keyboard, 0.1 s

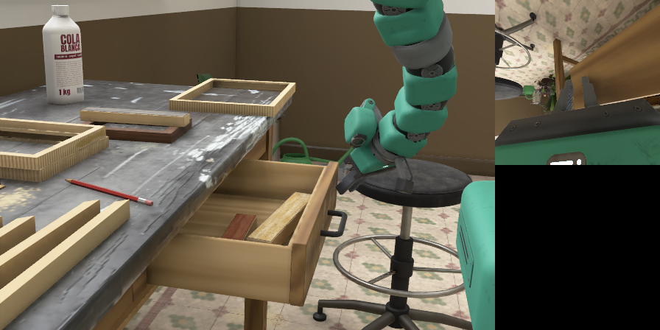R 208 378 1156, -42 75 52, -78 0 -63, 18. Camera 432, 1 28 96, 100 -2 0

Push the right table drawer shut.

> a17 f2 w4 i1 q3 j2
